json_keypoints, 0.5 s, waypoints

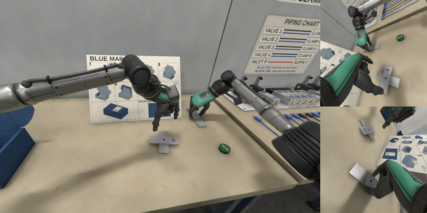R 694 -290 16, 24 0 -97, -8 100 -2, 23, tips 15 17 124, 15 66 125, 7 44 65, -10 41 58, -22 41 52. L 556 -106 100, 0 0 -100, -55 83 0, 59, tips 15 3 124, 15 -98 125, 6 -43 74, -10 -40 66, -21 -39 60. Base. Camera 224 -16 378, 83 -16 -53, -16 -99 5
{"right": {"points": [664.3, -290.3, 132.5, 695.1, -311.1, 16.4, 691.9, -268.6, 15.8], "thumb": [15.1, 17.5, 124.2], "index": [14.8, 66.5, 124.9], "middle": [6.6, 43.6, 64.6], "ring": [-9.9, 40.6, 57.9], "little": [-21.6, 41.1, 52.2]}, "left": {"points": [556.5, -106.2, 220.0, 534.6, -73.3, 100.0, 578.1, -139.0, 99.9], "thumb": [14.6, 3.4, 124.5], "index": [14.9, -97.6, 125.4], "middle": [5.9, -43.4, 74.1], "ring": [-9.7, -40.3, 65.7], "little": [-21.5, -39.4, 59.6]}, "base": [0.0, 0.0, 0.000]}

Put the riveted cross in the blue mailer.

{"right": {"points": [662.8, -290.7, 188.3, 692.9, -304.5, 72.1, 691.2, -276.7, 71.7], "thumb": [16.9, 39.8, 119.3], "index": [18.3, 45.3, 117.9], "middle": [6.6, 45.4, 62.4], "ring": [-9.8, 42.4, 55.8], "little": [-21.5, 41.7, 51.1]}, "left": {"points": [556.4, -106.1, 220.0, 534.5, -73.4, 100.0, 577.9, -138.9, 100.0], "middle": [5.7, -43.5, 73.6], "ring": [-9.8, -40.2, 65.2], "little": [-21.3, -39.0, 59.1]}, "base": [0.0, -0.1, 0.000]}
